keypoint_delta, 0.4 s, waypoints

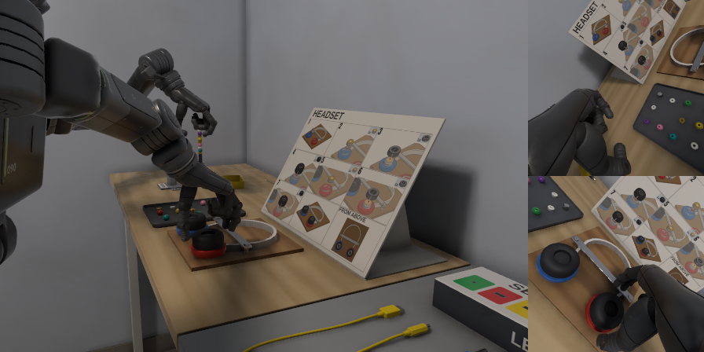R -104 257 728, 0 100 0, 77 0 64, 78, tips 15 2 124, 23 93 125, 6 96 125, -10 41 63, -21 39 57. L -186 134 1110, 0 100 0, -99 0 13, 26, tips 16 -19 106, 16 -75 107, 6 -44 74, -10 -40 66, -22 -39 60. Base. Camera 315, 0 21 98, 100 0 0

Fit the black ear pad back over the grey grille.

R474435489503501502496501496t500501500i500498500m500496500r500500502l500500502 L500501501497500500505500499t499500500i500499500m500500500r500500500l500501500 B501500500
